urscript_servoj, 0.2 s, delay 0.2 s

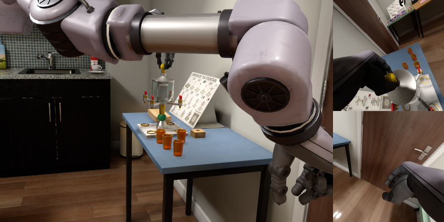R joints 37 58 37 80 -73 -45, 466 -707 236, 3 26 -96, 100 2 4, 19, tips 14 30 125, 22 64 125, 5 63 125, -11 40 66, -27 38 60. L joints 57 25 56 53 -105 -69, 629 401 332, 1 0 -100, -39 92 0, 23, tips 17 -26 124, 22 -64 126, 5 -64 125, -12 -43 56, -28 -40 51. Torso joints 618. Base. Camera 160 -1033 440, 32 92 -21, 95 -32 3
servoj([0.6498, 1.0045, 0.6395, 1.4023, -1.2679, -0.7775]) # right
rq_move(205) # right
set_thumb([0.014, 0.030, 0.125]) # right
set_index([0.022, 0.064, 0.125]) # right
set_middle([0.005, 0.063, 0.125]) # right
set_ring([-0.011, 0.040, 0.066]) # right
set_little([-0.027, 0.038, 0.060]) # right
servoj([1.0025, 0.4336, 0.9769, 0.9179, -1.8357, -1.2003]) # left
rq_move(194) # left
set_thumb([0.017, -0.026, 0.124]) # left
set_index([0.022, -0.064, 0.126]) # left
set_middle([0.005, -0.064, 0.125]) # left
set_ring([-0.012, -0.043, 0.056]) # left
set_little([-0.028, -0.040, 0.051]) # left
set_torso([0.618])
set_base([0.000, 0.000, 0.0000])

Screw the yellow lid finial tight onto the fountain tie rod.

servoj([0.6546, 1.0027, 0.6367, 1.3992, -1.2684, -0.7781]) # right
servoj([1.1581, 0.3998, 0.6958, 0.8446, -1.8886, -1.4868]) # left
rq_move(233) # left
set_thumb([0.015, -0.045, 0.119]) # left
set_index([0.021, -0.053, 0.123]) # left
set_middle([0.005, -0.056, 0.122]) # left
set_little([-0.028, -0.041, 0.051]) # left
set_base([0.000, 0.000, -0.0001])
